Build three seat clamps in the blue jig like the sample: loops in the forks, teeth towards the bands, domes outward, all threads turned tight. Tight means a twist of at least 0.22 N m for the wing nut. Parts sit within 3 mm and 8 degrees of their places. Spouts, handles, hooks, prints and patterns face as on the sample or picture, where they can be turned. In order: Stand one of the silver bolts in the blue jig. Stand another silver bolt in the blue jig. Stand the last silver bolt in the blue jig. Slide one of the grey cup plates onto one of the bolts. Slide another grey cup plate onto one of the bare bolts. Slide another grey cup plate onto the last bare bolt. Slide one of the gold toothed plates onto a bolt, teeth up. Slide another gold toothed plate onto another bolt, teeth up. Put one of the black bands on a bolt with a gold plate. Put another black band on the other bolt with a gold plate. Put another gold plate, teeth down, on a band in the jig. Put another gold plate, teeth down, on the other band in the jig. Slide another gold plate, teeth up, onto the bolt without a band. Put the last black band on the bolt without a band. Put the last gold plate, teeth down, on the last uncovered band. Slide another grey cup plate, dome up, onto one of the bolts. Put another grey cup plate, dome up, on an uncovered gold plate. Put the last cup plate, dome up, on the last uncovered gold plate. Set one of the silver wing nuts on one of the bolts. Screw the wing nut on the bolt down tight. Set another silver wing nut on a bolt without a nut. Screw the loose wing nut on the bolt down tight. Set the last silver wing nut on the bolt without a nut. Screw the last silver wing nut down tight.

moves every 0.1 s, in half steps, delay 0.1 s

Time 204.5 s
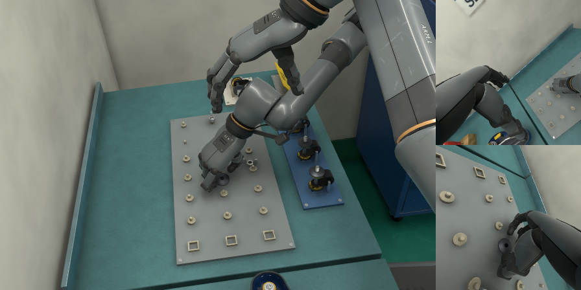C542 R483684428488596525421506439025t518518608i527575609m506544574r487540567e575624489 L505594386500600500600500499096t517513622i529394623m506393625r482393621e554584305

hold
R500500500
Rt500503500i500497500
Rt500505500i500495500
Ri500495500
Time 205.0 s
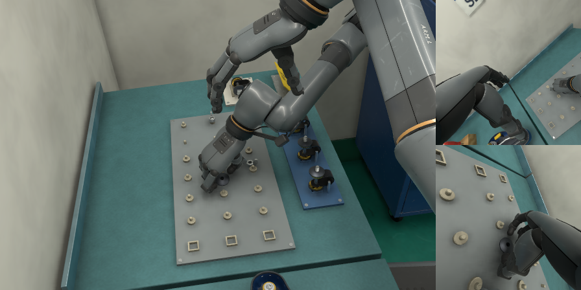C542 R483684428488596525421506439021t518520608i526572609m506544574r487540567e575624489 L505594386500600500600500499096t517513622i529394623m506393625r482393621e554584305

Ri500495500
Rt500502500i500495500
Ri500495500
Rt500503500i500494500
